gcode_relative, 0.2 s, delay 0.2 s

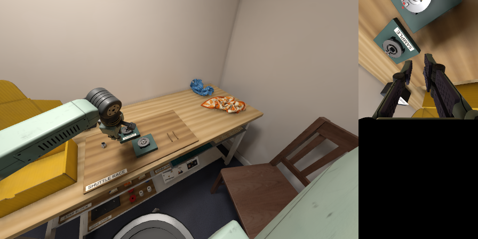R 697 30 121, 40 9 -91, -77 56 -29, 22. Base. Camera 230 -41 539, 66 -36 -65, -48 -88 0

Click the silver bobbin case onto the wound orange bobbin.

G91 G1 X12.7 Y28.5 Z-9.5 A-4.4 B-1.2 C8.4 S22.5
